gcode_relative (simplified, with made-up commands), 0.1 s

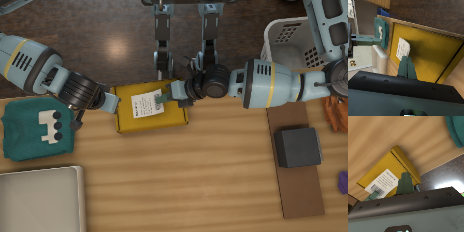R 394 -262 129, -1 13 -99, -32 -94 -12, 0. L 375 -108 111, 10 -76 -64, -7 64 -76, 0. Base. Camera 552 -72 942, -15 1 -99, 2 100 0

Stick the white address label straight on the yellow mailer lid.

T2 G91 G1 X0.0 Y1.1 Z-5.0 A0.0 B0.0 C0.0 S5.0
